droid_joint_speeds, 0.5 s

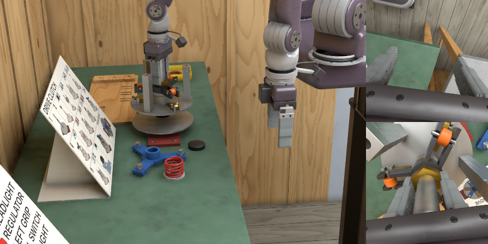R joints 9 38 32 83 0 27 21, 470 -254 177, 0 0 -100, 50 87 0, 43. L joints 40 11 27 136 0 6 -39, 230 329 250, 0 0 -100, 0 100 0, 94. Torso joints 837. Base. Camera 539 1545 856, -7 -90 -42, -100 9 -3

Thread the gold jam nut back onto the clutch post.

[0.01, 0.01, 0.00, -0.01, 0.02, 0.01, 2.15, 0.65, 0.00, 0.00, 0.00, 0.00, -0.01, 0.00, 0.01, 0.00, 0.000, 0.000, 0.000, 0.000]
